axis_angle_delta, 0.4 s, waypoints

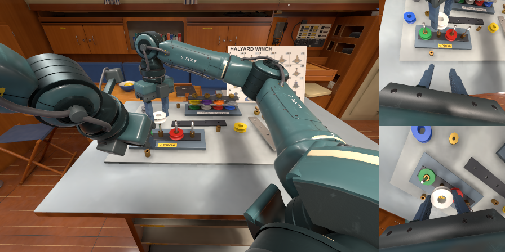R 509 -269 111, 0 0 -100, 12 -99 0, 48. L 384 -154 137, 35 -47 -81, -81 -59 0, 38. Base. Head -40 33. Camera 97 -57 369, 64 -54 -55, -64 -77 0

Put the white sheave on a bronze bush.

right position: 0.1 -0.1 -4.9; gripper: 3.8
left position: 0.0 0.0 0.0
base: 0.0 0.0 0.0
